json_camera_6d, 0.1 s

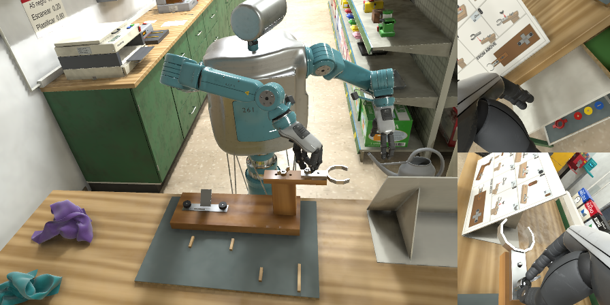R 214 41 930, 13 80 58, 70 34 -62, 3, tips 15 34 123, 16 60 124, 7 45 63. L 523 -27 1184, 12 73 68, -6 -68 73, 96, tips 15 12 123, 21 -106 124, 4 -106 125. Base. Camera 812, -13 -81 -58
{"right": {"position": [0.214, 0.041, 0.930], "rotation": [0.701, -0.488, 0.520, 0.702, 0.344, -0.624], "gripper": 0.003, "thumb": [0.015, 0.034, 0.123], "index": [0.016, 0.060, 0.124], "middle": [0.007, 0.045, 0.063]}, "left": {"position": [0.523, -0.027, 1.184], "rotation": [-0.991, 0.128, 0.035, -0.061, -0.676, 0.734], "gripper": 0.096, "thumb": [0.015, 0.012, 0.123], "index": [0.021, -0.106, 0.124], "middle": [0.004, -0.106, 0.125]}, "base": [0.000, 0.000, 0.000]}

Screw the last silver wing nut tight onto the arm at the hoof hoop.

{"right": {"position": [0.214, 0.041, 0.931], "rotation": [0.935, -0.295, 0.199, 0.332, 0.520, -0.787], "gripper": 0.000, "thumb": [0.017, 0.039, 0.122], "index": [0.017, 0.055, 0.123], "middle": [0.007, 0.045, 0.063]}, "left": {"position": [0.523, -0.028, 1.184], "rotation": [-0.991, 0.127, 0.035, -0.061, -0.676, 0.735], "gripper": 0.096, "thumb": [0.015, 0.012, 0.123], "index": [0.021, -0.106, 0.124], "middle": [0.004, -0.106, 0.125]}, "base": [0.000, 0.000, 0.000]}
